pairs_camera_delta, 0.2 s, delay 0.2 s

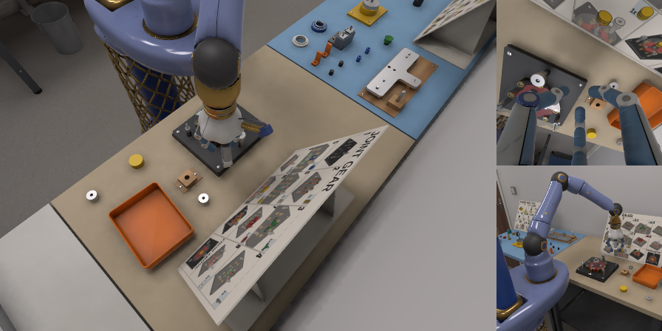R -57 -35 653, -4 47 88, -73 60 -35, 35, tips 0 -26 146, 22 12 146, -21 14 146. Base. Camera 1517, 3 -47 -88

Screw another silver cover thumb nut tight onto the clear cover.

position x=-36 y=+61 z=-8 rotation rx=+1.1 ry=-12.9 rz=-25.7 grip=+2 thumb thumb_x=+0 thumb_y=+0 thumb_z=+0 index index_x=+1 index_y=+1 index_z=+0 middle middle_x=-2 middle_y=+0 middle_z=+0 | base forward=+0 left=+0 turn_left=+0.0
